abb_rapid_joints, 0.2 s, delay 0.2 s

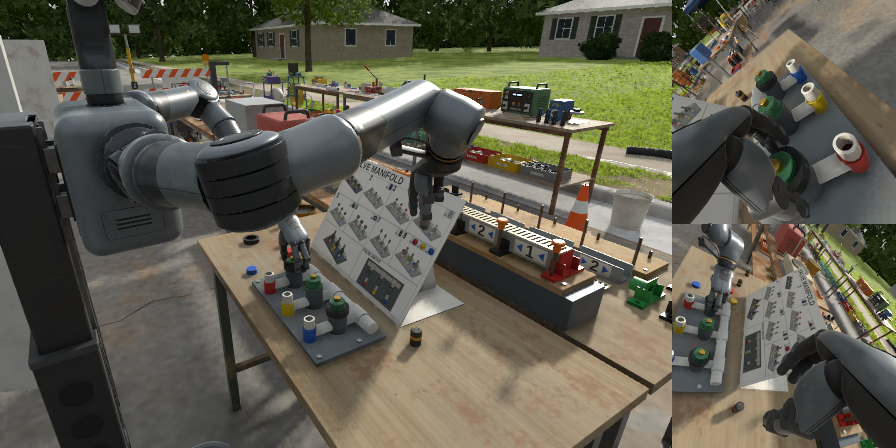R joints 26 97 -16 106 123 -67 -39, 520 -361 369, 0 0 -100, 54 84 0, 46, tips 17 16 124, 26 78 125, 6 78 125, -13 40 67. L joints 85 59 -116 116 100 -14 -29, 450 76 86, -1 0 -100, -8 100 0, 69, tips 17 -3 124, 27 -89 125, 6 -89 125, -13 -41 64. Torso joints 768. Base. Camera -14 -903 665, 49 78 -39, 85 -53 0
T_ROB_R: MoveAbsJ [26.4,97.2,-15.7,106.0,123.1,-67.4,-38.7], vmax, fine, tool0;
T_ROB_R: g_MoveTo 45.5;
T_ROB_R: Set_thumb [17.0,15.7,123.9];
T_ROB_R: Set_index [26.3,77.7,124.7];
T_ROB_R: Set_middle [5.6,77.7,124.6];
T_ROB_R: Set_ring [-13.1,40.3,66.5];
T_ROB_L: MoveAbsJ [85.0,58.8,-116.1,116.1,100.0,-13.5,-29.2], vmax, fine, tool0;
T_ROB_L: g_MoveTo 69.1;
T_ROB_L: Set_thumb [16.8,-3.1,123.7];
T_ROB_L: Set_index [27.4,-88.7,125.1];
T_ROB_L: Set_middle [5.6,-88.8,124.7];
T_ROB_L: Set_ring [-13.2,-40.9,64.2];
Set_torso [768.2];
Set_base [0.0,0.0,0.0];

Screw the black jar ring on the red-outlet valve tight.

T_ROB_R: MoveAbsJ [26.5,97.3,-15.6,106.1,123.2,-67.4,-38.6], vmax, fine, tool0;
T_ROB_R: g_MoveTo 45.6;
T_ROB_R: Set_thumb [17.1,15.7,123.9];
T_ROB_R: Set_index [26.8,77.7,124.7];
T_ROB_R: Set_middle [5.6,77.6,124.6];
T_ROB_R: Set_ring [-13.2,40.3,66.3];
T_ROB_L: MoveAbsJ [75.9,63.6,-112.4,119.3,60.4,-13.8,9.2], vmax, fine, tool0;
T_ROB_L: g_MoveTo 68.5;
T_ROB_L: Set_thumb [16.6,-3.3,123.7];
T_ROB_L: Set_index [27.5,-88.9,125.1];
T_ROB_L: Set_middle [5.6,-89.1,124.7];
T_ROB_L: Set_ring [-13.3,-40.5,66.1];
Set_torso [767.2];
